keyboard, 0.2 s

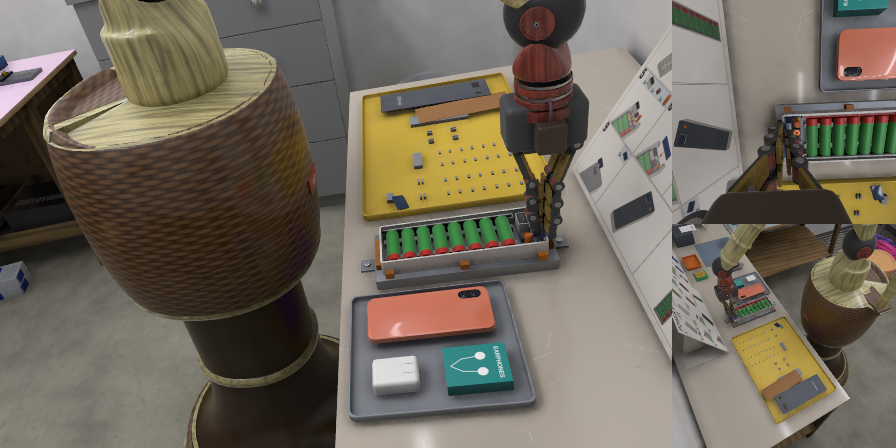R 179 505 642, 0 100 0, -100 0 4, 1. Camera 1314, -11 58 81, 98 19 0

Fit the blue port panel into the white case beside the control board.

> f4 x1
